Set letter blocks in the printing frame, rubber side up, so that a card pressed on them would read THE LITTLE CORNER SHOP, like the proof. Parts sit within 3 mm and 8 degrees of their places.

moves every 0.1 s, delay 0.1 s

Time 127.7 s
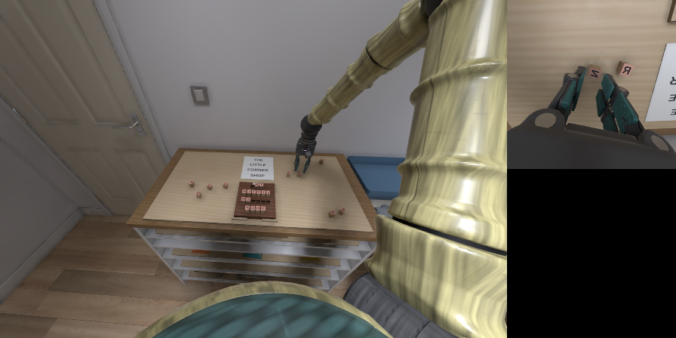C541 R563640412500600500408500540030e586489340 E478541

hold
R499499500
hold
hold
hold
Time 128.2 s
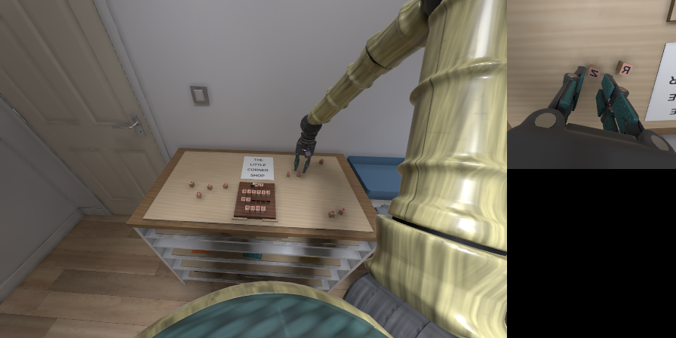C541 R563640412500600500408500540030e585489340 E478541

R499506499
R499512498
R499512499500501500500
R500507500500501500470
hold
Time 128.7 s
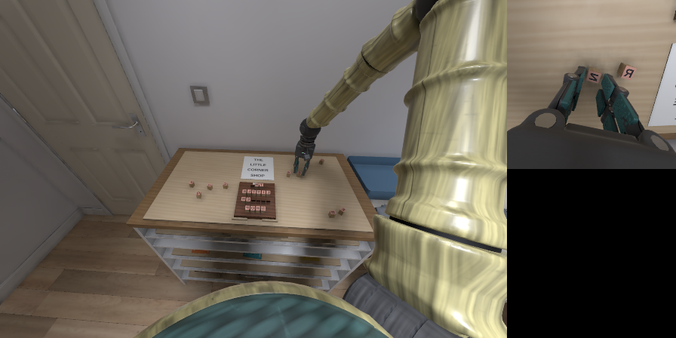C541 R562644411500600500409500541030e584491342 E478541

hold
hold
R499498499
R498486498501501500500
R495473495501503500500e502484483
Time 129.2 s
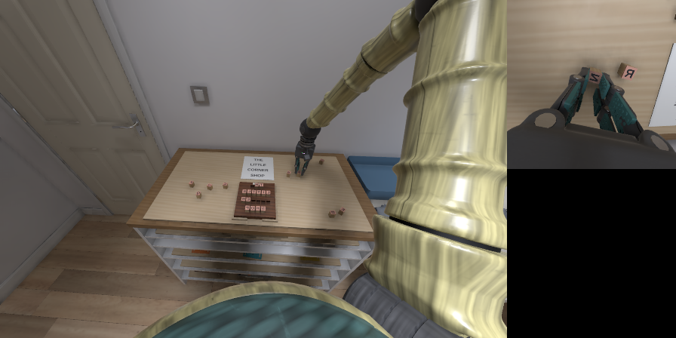C541 R562644411500600500409500541019e584491342 E478541

R486466487500508500500
R476468479499514500500
R464479471499521500500
R455492463499526500500
R452499459500528500500
